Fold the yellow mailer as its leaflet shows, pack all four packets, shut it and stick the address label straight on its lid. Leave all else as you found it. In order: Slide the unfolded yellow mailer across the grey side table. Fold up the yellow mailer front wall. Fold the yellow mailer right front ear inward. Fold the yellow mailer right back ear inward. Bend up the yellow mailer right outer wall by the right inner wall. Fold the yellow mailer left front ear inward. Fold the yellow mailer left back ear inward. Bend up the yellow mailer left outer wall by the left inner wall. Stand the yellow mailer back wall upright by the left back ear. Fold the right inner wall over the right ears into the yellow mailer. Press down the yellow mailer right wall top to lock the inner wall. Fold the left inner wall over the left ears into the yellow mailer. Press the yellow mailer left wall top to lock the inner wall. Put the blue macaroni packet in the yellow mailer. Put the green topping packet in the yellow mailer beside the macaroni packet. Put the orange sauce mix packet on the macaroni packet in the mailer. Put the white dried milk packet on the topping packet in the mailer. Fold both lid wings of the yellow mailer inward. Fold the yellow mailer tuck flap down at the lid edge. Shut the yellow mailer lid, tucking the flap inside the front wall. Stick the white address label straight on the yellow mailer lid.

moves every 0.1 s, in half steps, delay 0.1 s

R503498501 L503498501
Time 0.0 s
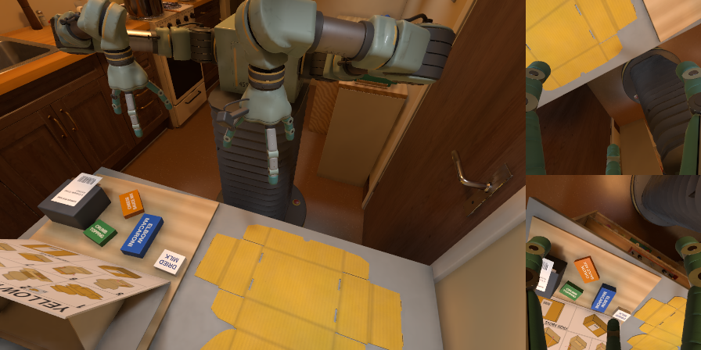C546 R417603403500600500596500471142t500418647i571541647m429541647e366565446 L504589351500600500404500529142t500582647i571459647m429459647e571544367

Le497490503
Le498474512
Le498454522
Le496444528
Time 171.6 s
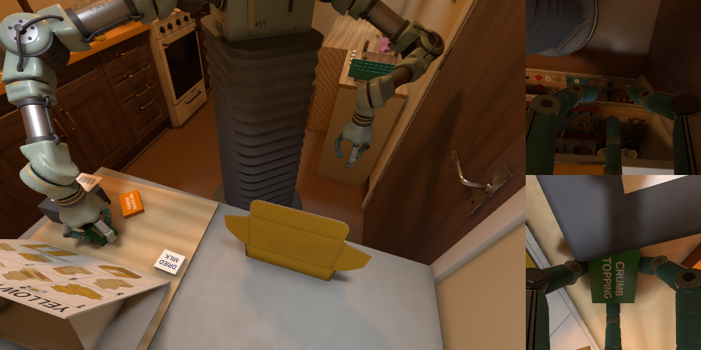C546 R392659341500600500586500551057t500463646i532518646m469518646e380554393 L578646410500600500595500531042t500529646i524486647m475485647e627572458

R501496502
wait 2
R501472502
R502448504
R501422502500506500500
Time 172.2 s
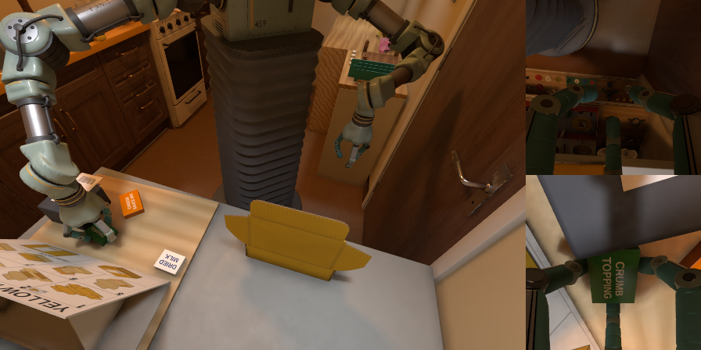C546 R392658341500600500586500551057t500463646i532518646m469518646e380553393 L578646410500600500595500531042t500529646i524486647m475485647e627572458

R503408503500514500500
R511402506500528500500
R525402509500540500500
R547416515500550500500
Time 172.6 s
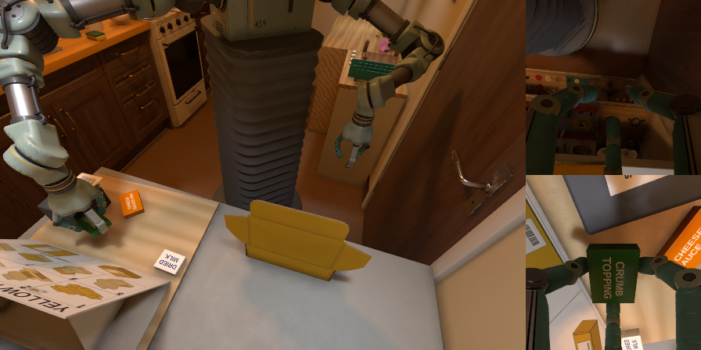C546 R393645341500600500590500544057t500463646i532518646m469518646e377545395 L578646410500600500595500531042t500529646i524486647m475485647e627572458

R567434520500554500500
R583456524500554500500
R595474526500554500500
R600486528500556500500
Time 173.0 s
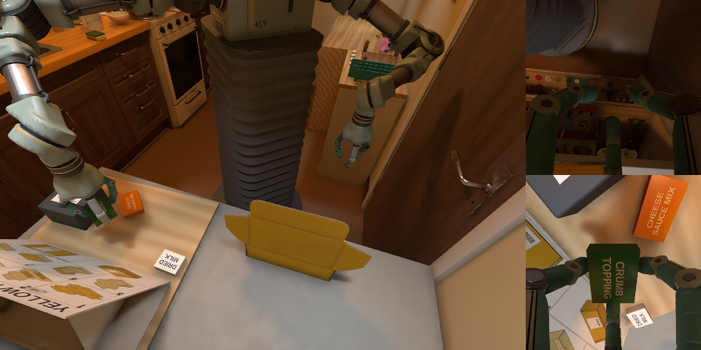C546 R402636344500600500598500519057t500463646i532518646m469518646e375539397 L578646410500600500595500531042t500529646i524486647m475485647e627572458

R603494529500556500500
R605496529500556500500
R605498530500556500500i491493497
R603496529500556500500
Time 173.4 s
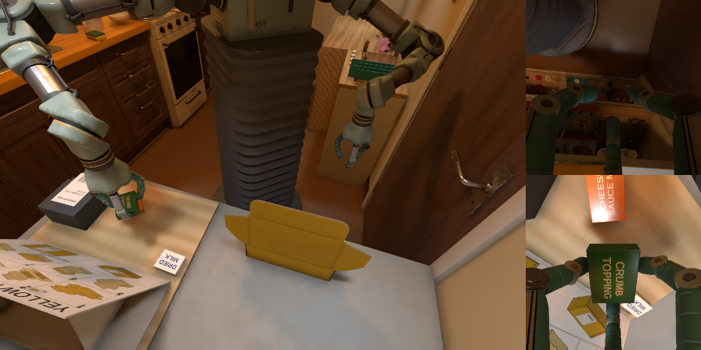C546 R416635347500600500600500494057t500463646i532518646m469518646e377542396 L578646410500600500595500531042t500529646i524486647m475485647e627572458

R603496529500556500500
R603496529500556500500
R603496529500556500500
R603498529500556500500
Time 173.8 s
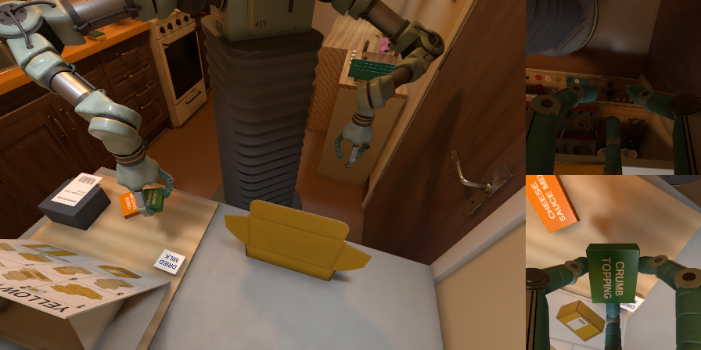C546 R433635352500600500593500462056t500463646i532518646m469518646e380548392 L578646410500600500595500531042t500529646i524486647m475485647e627572458

R605496529500556500500
R603498529500556500500e553548455
R605496529500556500500
R604496527500556500500
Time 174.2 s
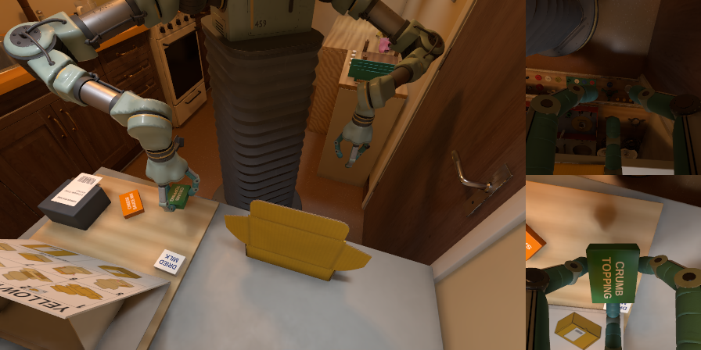C546 R448635356500600500578500438056t500463646i532518646m469518646e387556386 L578646410500600500595500531042t500529646i524486647m475485647e627572458

R605496524500556500500
R606498517500556500500
R606500511500556500500
R606500500500554500500
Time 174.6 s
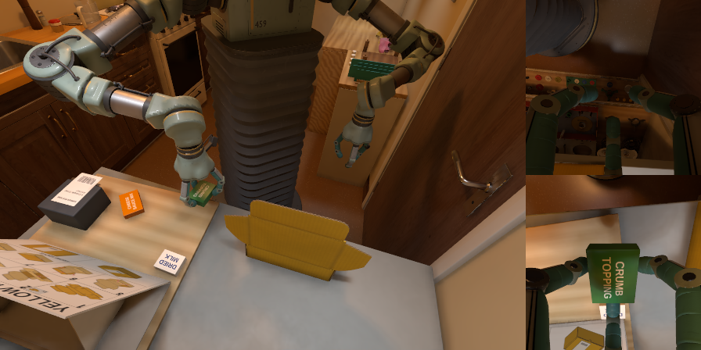C546 R462635359500600500560501420056t500463646i532518646m469518646e396563379 L578646410500600500595500531042t500529646i524486647m475485647e627572458

R605500492498554501500
R603502484498556501500
R603502477497556499500
R601504472499556498500
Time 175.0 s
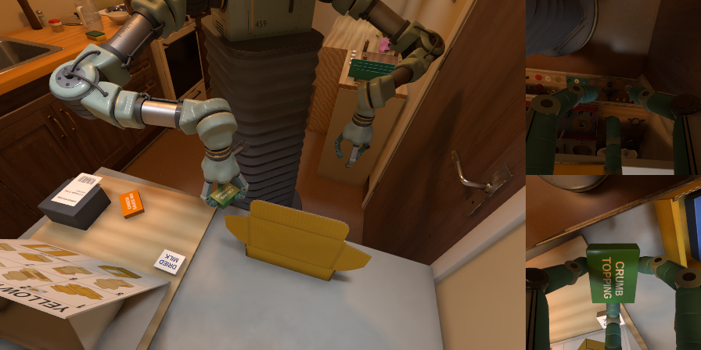C546 R480636357500600500532500405056t500463646i532518646m469518646e410568372 L578646410500600500595500531042t500529646i524486647m475485647e627572458

R599504466499556498500
R598504464500554500500
R599502462500554500500
R599502462500554500500
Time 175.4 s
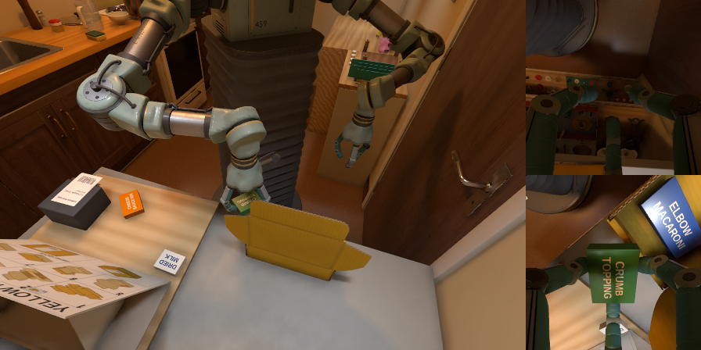C546 R493637353500600500507500400056t500463646i532518646m469518646e424572366 L578646410500600500595500531042t500529646i524486647m475485647e627572458

R599502462498556501500
R597504462498556501500
R597504462497556499500
R596504461499554498500e610510494
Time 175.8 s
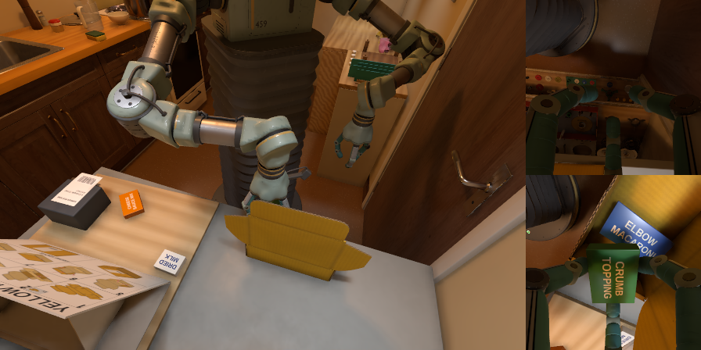C546 R508638347499600500479500402056t500463646i532518646m469518646e439573362 L578646410500600500595500531042t500529646i524486647m475485647e627572458

R596504461499554498500
R596504461499554498500
R597504462498554501500
R597504462498554501500
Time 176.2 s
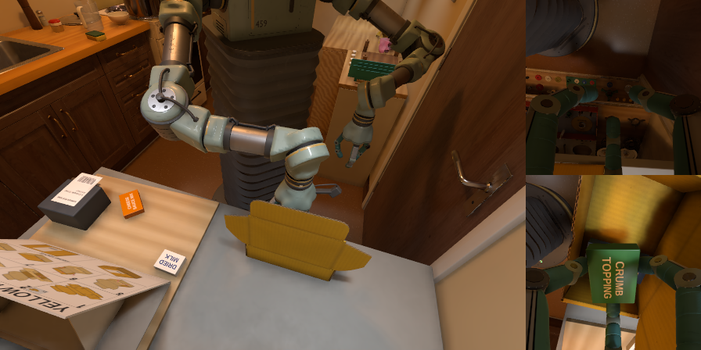C546 R524639340500600501449501414056t500463646i532518646m469518646e455573362 L578646410500600500595500531042t500529646i524486647m475485647e627572458

R591502465498552501500
R566500475499540498500
R538498487
hold
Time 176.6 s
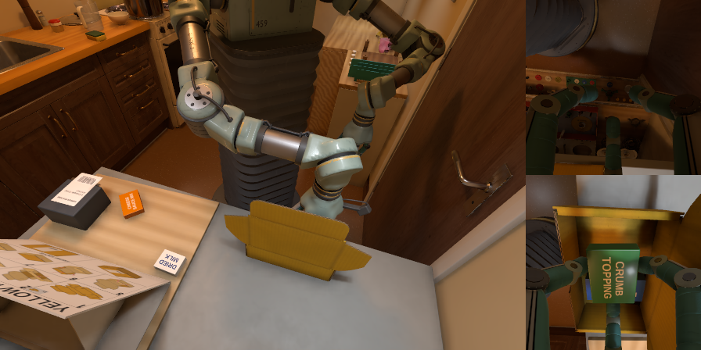C546 R538640335499600501429500430056t500463646i532518646m469518646e472572363 L578646410500600500595500531042t500529646i524486647m475485647e627572458

Rt500508498m508494498
hold
hold
hold
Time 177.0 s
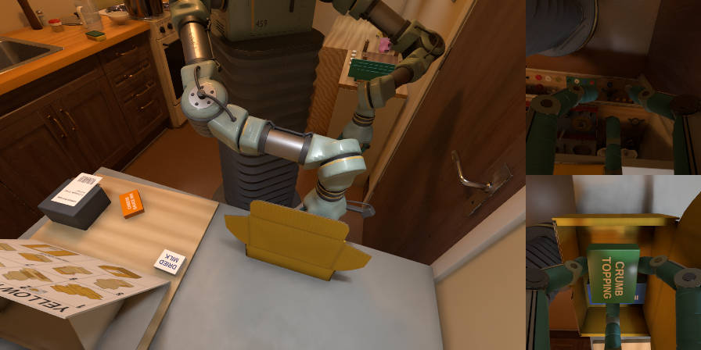C546 R539640335500600500427500432056t500463646i532518646m469517646e474572363 L578646410500600500595500531042t500529646i524486647m475485647e627572458

hold
hold
R496498502
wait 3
R496518502
R494542500
R494564500
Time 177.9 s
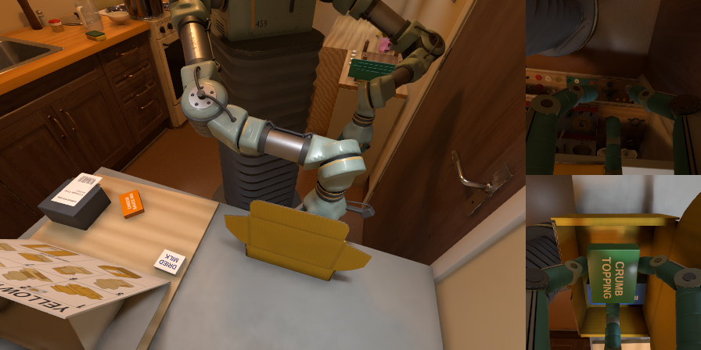C546 R539640334500600500427500432056t500463646i532518646m469517646e474572363 L578646410500600500595500531042t500529646i524486647m475485647e627572458

R496576502
R496576502
R499574503
R496564502498500501500
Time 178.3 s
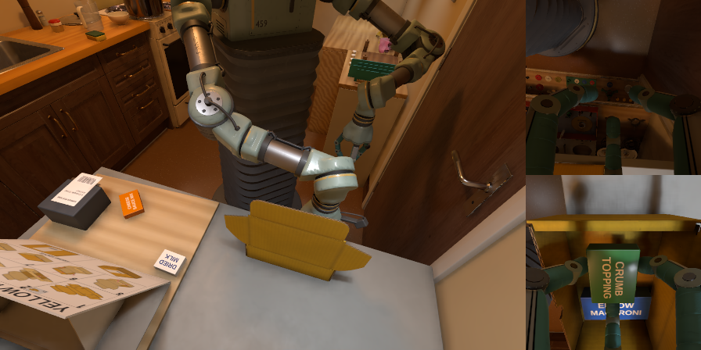C546 R538651334500600501427501432056t500463646i532518646m469517646e477577367 L578646410500600500595500531042t500529646i524486647m475485647e627572458

R499552503t500506498i494495498m506497498
R497534503t500502500i498498500m502499500
Rt500499500i501500500m499500500
Rt500498500i502501500m498501500
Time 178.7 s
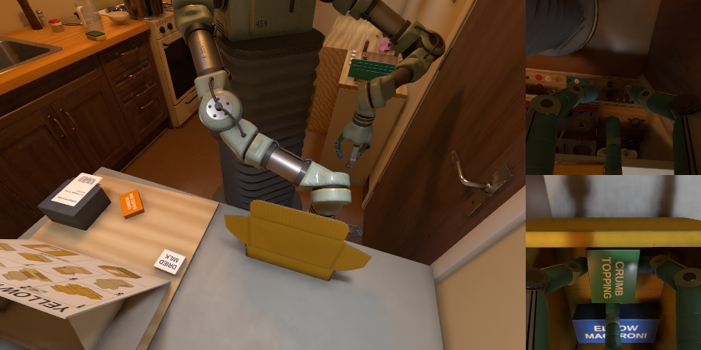C546 R538660334500600500427500432057t500463646i532518646m468517646e480581370 L578646410500600500595500531042t500529646i524486647m475485647e627572458

Rt500497500i502502500m497502500
Rt500497500i503502500m496502500
hold
hold
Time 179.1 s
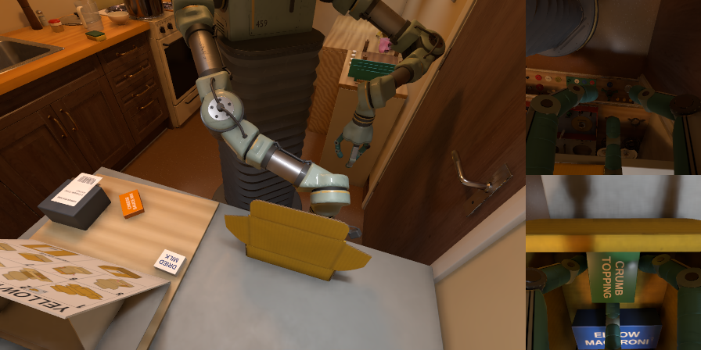C546 R538661334500600500427500432063t500459647i535520647m466519646e481581371 L578646410500600500595500531042t500529646i524486647m475485647e627572458

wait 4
R496494502
Rm499501500
hold
hold
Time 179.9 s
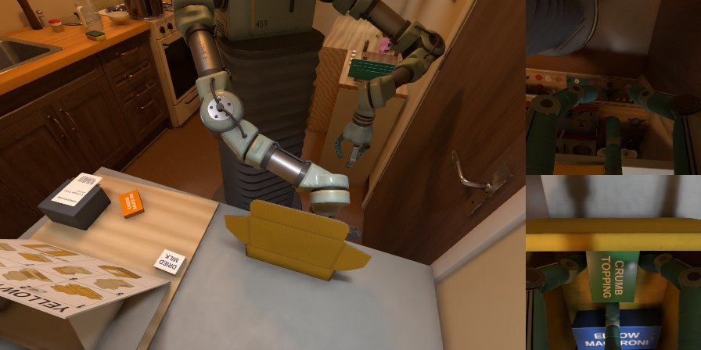C546 R538661334500600500427500432067t500458647i536520647m464520646e481581370 L578646410500600500595500531042t500529646i524486647m475485647e627572458

Rm500501500
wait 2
R497468503
R497438503
R499406503
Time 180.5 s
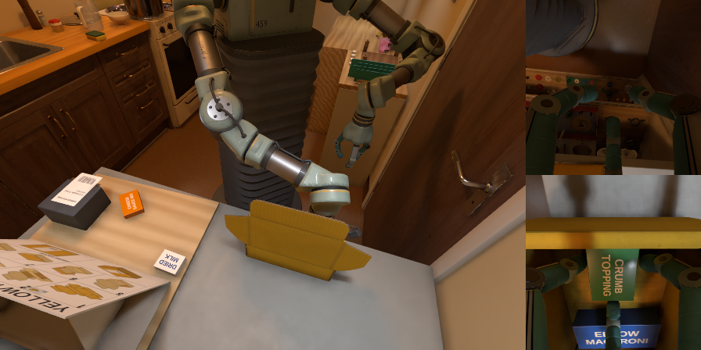C546 R538660334500600500427500432067t500458647i536520647m464521646e480581370 L578646410500600500595500531042t500529646i524486647m475485647e627572458

R494390507500498500500t500499500i501501500m499501500
R476386516500492500500
R455390532500484500500t500498500i502501500
R422420553502474499500i501501500
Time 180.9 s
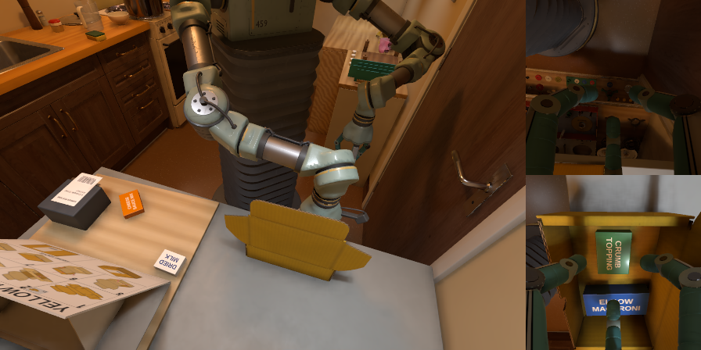C546 R537644335500600500428500430069t500458647i537521646m463521646e474576365 L578646410500600500595500531042t500529646i524486647m475485647e627572458

R396452573503466501500t500498500i502501500m498501500
R375482586503462501500i501501500
R367496593501458502500t500498500i502501500
R364502595501458502500t500499500i501501500
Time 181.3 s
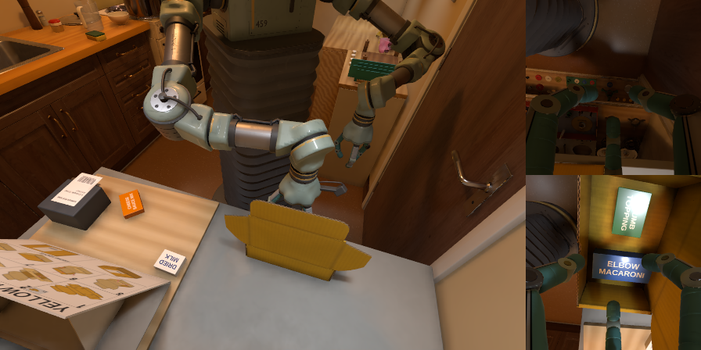C546 R523637345500600500441500420072t500456647i538522646m462522646e456573362 L578646410500600500595500531042t500529646i524486647m475485647e627572458

R364504595501458502500t500498500i502501500m498501500
R364504595503458501500t500499500i501501500
R366506594503458501500t500498500i502501500
R365504592503458501500t500499500
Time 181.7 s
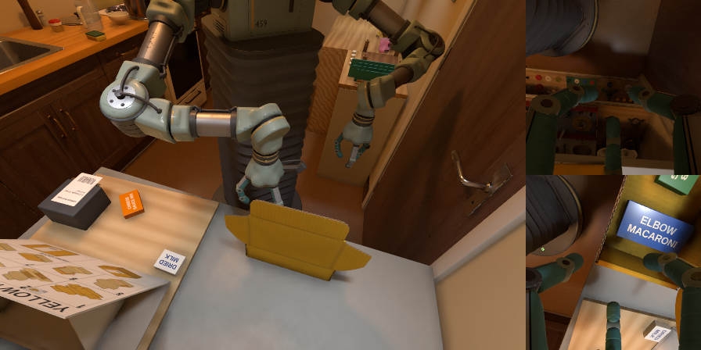C546 R502637358500600499460499409075t500454647i540523646m460523646e435574364 L578646410500600500595500531042t500529646i524486647m475485647e627572458

R363504588502458499500t500498500m499501500
R358504580502458499500t500499500
R352504567500460500500t500498500i501501500m498501500
R348502547501460502500t500499500
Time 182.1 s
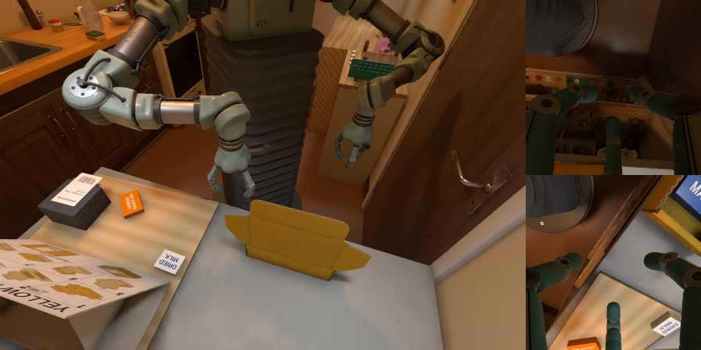C546 R482638371500600500480500402078t500452647i541523646m460524646e414572371 L578646410500600500595500531042t500529646i524486647m475485647e627572458

R344502531501460502500t500498500i502501500m498501500
R341502513501458502500t500499500
R341502502500458500500t500498500i502501500m498501500
R340502494500458500500t500499500
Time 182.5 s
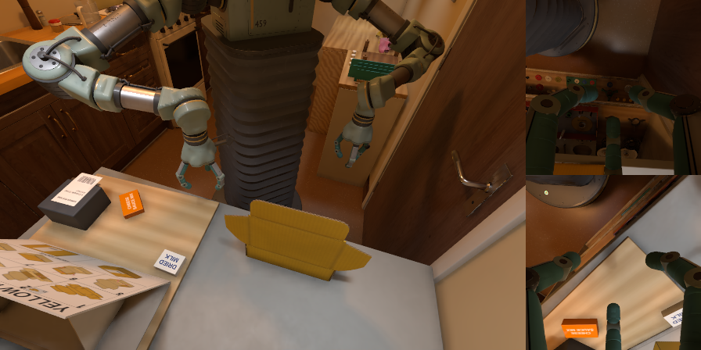C546 R458639375500600500501500400082t500451647i542524646m458524646e393563382 L578646410500600500595500531042t500529646i524486647m475485647e627572458

R341502492500458500500
R340502490500458500500
R340502490500456500500
R340502490498458501500
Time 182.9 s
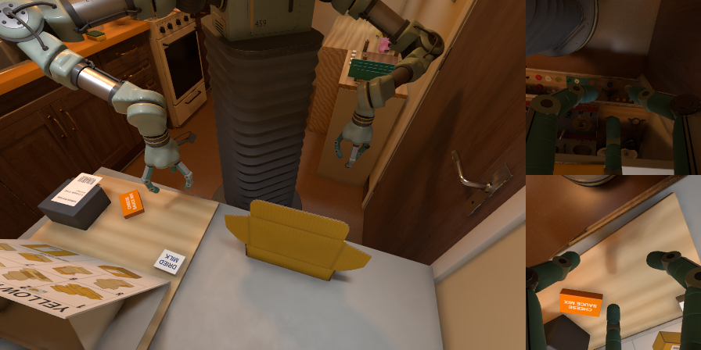C546 R437640374500600500520500402084t500450647i543525646m457525646e379547394 L578646410500600500595500531042t500529646i524486647m475485647e627572458

R342502489498458501500
R349502490498460501500
R363500491500464500500
R403498494500472500500
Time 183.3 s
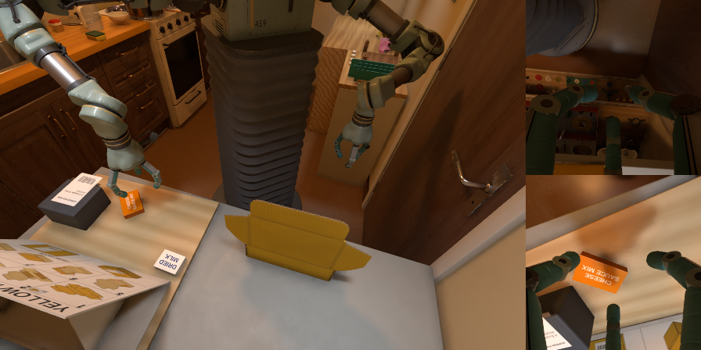C546 R414641372500600500540500408084t500450647i543525646m457525646e373533402 L578646410500600500595500531042t500529646i524486647m475485647e627572458

R443498497
hold
hold
R499496503
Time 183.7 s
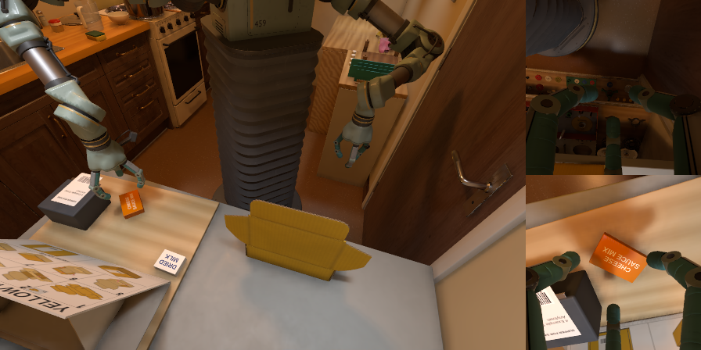C546 R401641371500600500551500414084t500450647i543525646m457525646e372528405 L578646410500600500595500531042t500529646i524486647m475485647e627572458

hold
R501502502
R501526502
R500554500
R501570502
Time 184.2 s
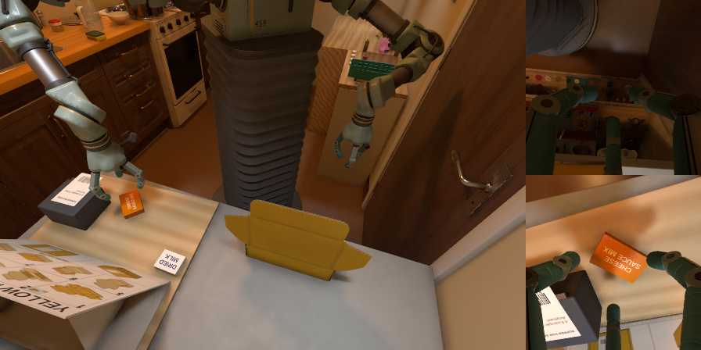C546 R401642370500600500551500414084t500450647i543525646m457525646e372529404 L578646410500600500595500531042t500529646i524486647m475485647e627572458

R503572501
R501568502
R502562504
R502546504
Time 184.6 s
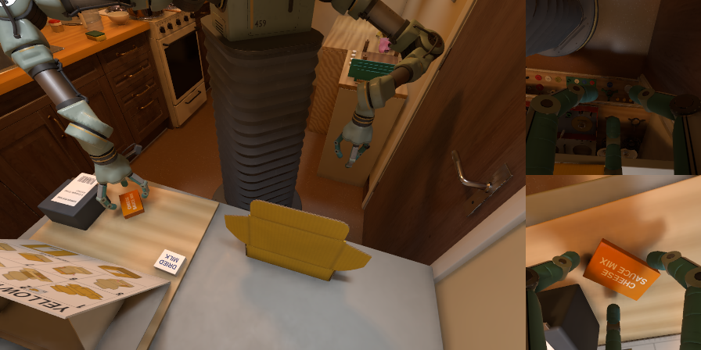C546 R401654370500600501551500414084t500450647i543525646m457525646e373537401 L578646410500600500595500531042t500529646i524486647m475485647e627572458

hold
hold
Rt500504500i496498500m504498500
Rt500512500i490494500m510494500
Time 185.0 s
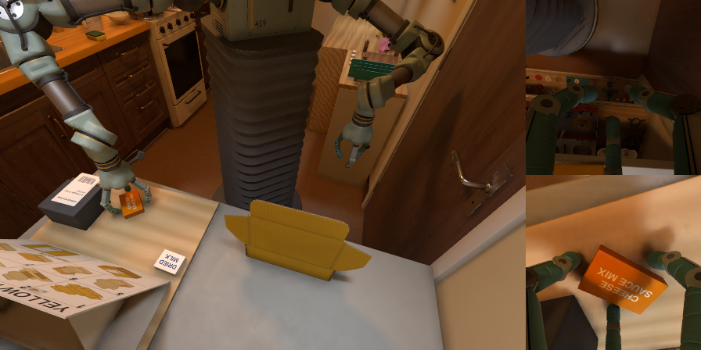C546 R401659370500600500551500414083t500450647i543525646m457525646e374542400 L578646410500600500595500531042t500529646i524486647m475485647e627572458

Rt500512500i490494500m510494500
Rt500512500i490494500m510494500
Rt500501500i498499500m502499500
Rt500503499i494497499m506497499
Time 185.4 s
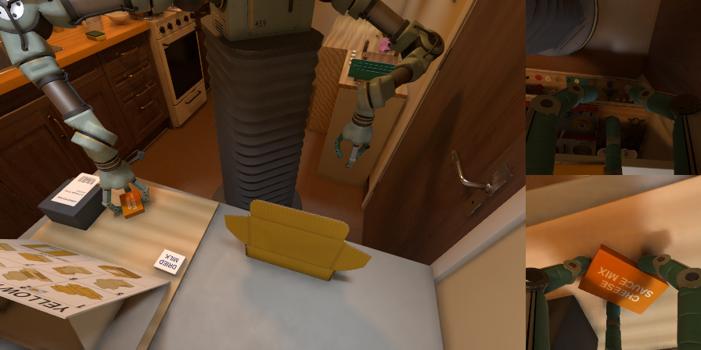C546 R401659370500600500551500414063t500462647i535520647m465520647e374542400 L578646410500600500595500531042t500529646i524486647m475485647e627572458

Rt500506498i490495497m510495497
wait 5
R503496501
hold
hold
hold
hold
R502474504
R502450504
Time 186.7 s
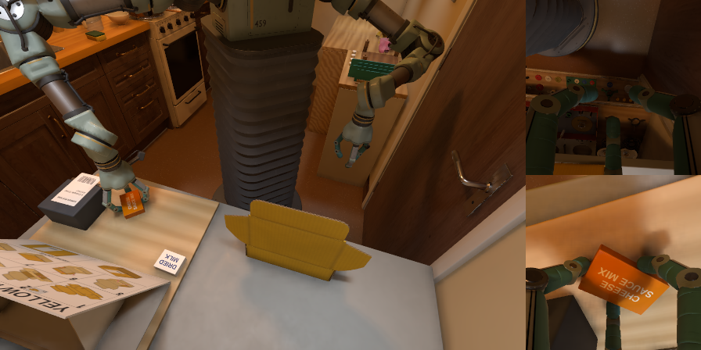C546 R401659370500600500551500414060t500463646i534519646m466519646e374542400 L578646410500600500595500531042t500529646i524486647m475485647e627572458

R501422502498502501500
R503404503500506500500
R512386504500512500500
R528374506500518500500
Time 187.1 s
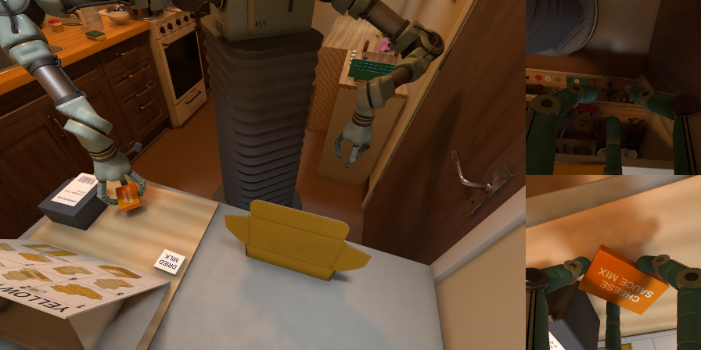C546 R401651370500600500550500413060t500463646i534519646m466519646e373535402 L578646410500600500595500531042t500529646i524486647m475485647e627572458

R561386512500522500500
R595408515500524500500
R625442520500524500500
R640468520500524500500
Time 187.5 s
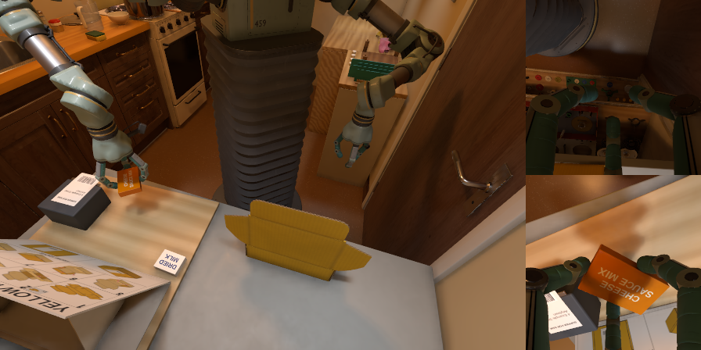C546 R408634371500600500541500409060t500463646i534519646m466519646e371525405 L578646410500600500595500531042t500529646i524486647m475485647e627572458

R649486521500524500500
R651492520500524500500
R652494522498524501500
R652496522498524501500e565624421
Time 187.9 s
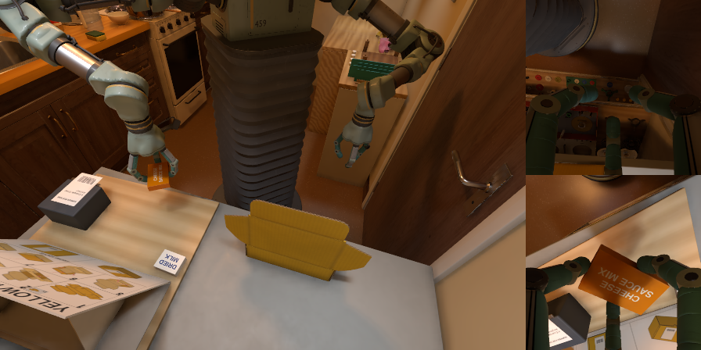C546 R429630374500600501530501405060t500463646i534519646m466519646e374536399 L578646410500600500595500531042t500529646i524486647m475485647e627572458

R652496518498524501500e584626416
R653496509497524499500
R653496494500524500500
R650496480500526500500
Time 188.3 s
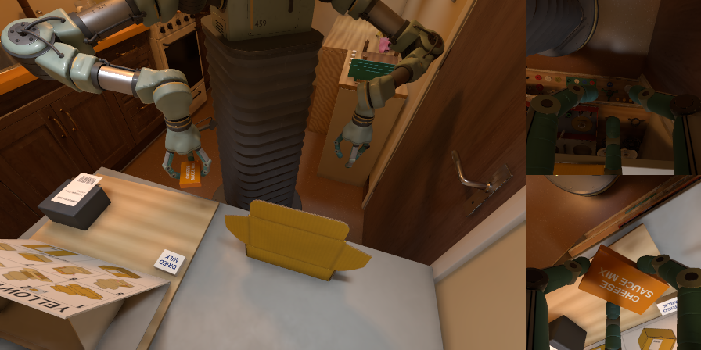C546 R455630377500600500516500401060t500463646i534519646m466519646e385555388 L578646410500600500595500531042t500529646i524486647m475485647e627572458

R646496460500526500500
R639496443500526500500
R633496428498524501500
R626496418497524499500
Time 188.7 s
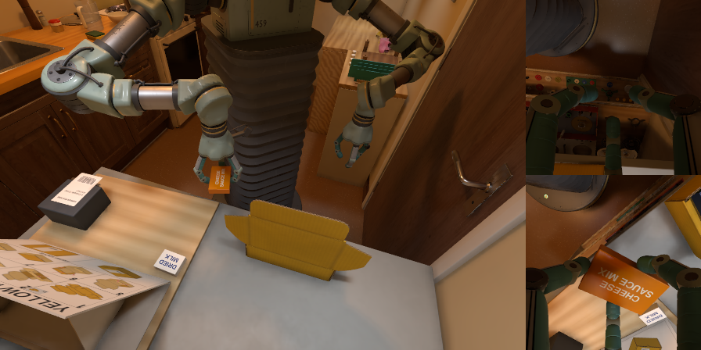C546 R474630372500600501505501400060t500463646i534519646m466519646e404567375 L578646410500600500595500531042t500529646i524486647m475485647e627572458

R624496412497524499500
R621496410499524498500
R620496408500524500500
R621496410500524500500e633510465
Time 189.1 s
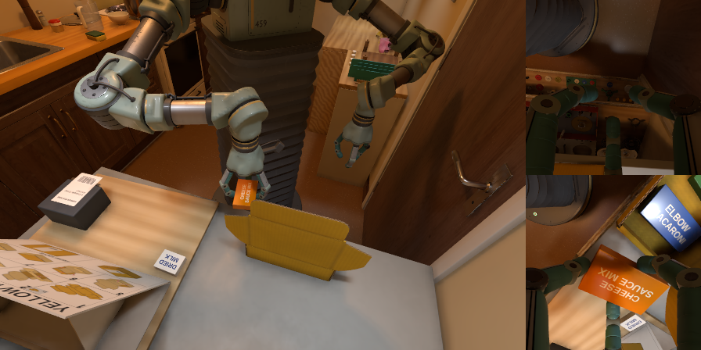C546 R496630358500600500490500400060t500463646i534519646m466519646e423571366 L578646410500600500595500531042t500529646i524486647m475485647e627572458

R616502414498524501500e633514476
R607512419497522499500e624518486
R578540442497520499500
R548562463497518499500
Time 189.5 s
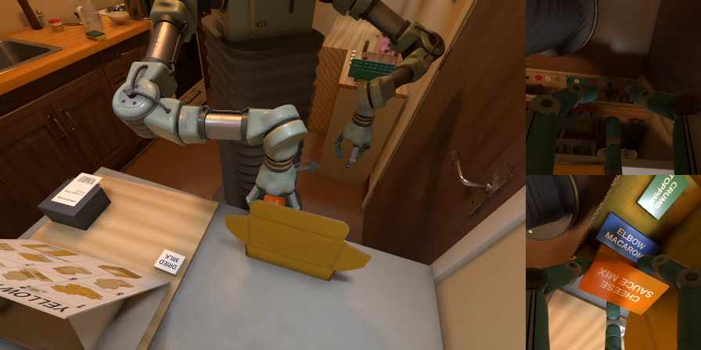C546 R511631346499600501480501402060t500463646i534519646m466519646e443572362 L578646410500600500595500531042t500529646i524486647m475485647e627572458

R520560485499514498500
R505540496i490496498m510497498
hold
hold
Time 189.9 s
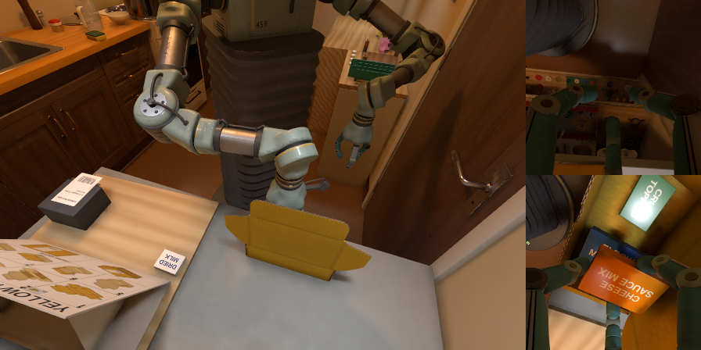C546 R517640341500600501471500404060t500463646i534519646m466519646e450577363 L578646410500600500595500531042t500529646i524486647m475485647e627572458

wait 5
R496496502
hold
hold
hold
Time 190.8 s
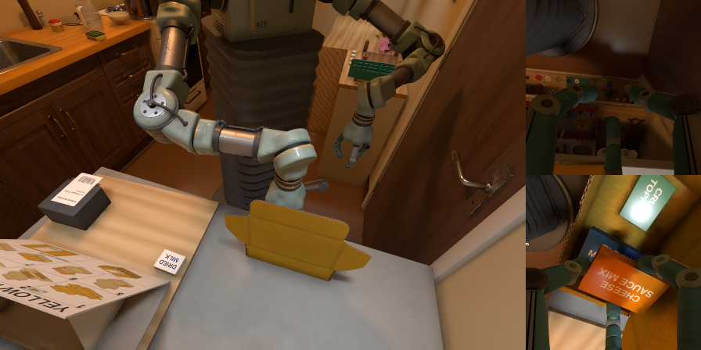C546 R517640341500600500471500404060t500463646i534519646m466520646e450577363 L578646410500600500595500531042t500529646i524486647m475485647e627572458

R499520503
R497540503
R498562505
R497566503i489497498m510496498
